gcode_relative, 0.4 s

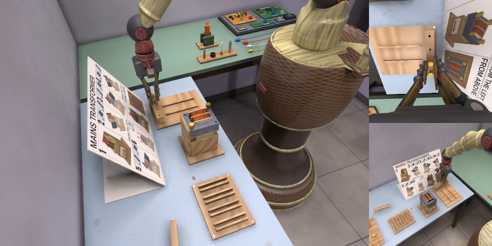R 669 -9 84, 0 0 -100, 99 11 0, 13. Base. Camera 669 705 680, -11 -67 -73, -97 22 -6

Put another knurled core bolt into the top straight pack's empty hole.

G91 G1 X0.2 Y-0.2 Z13.1 A0.0 B0.0 C0.0 S7.6
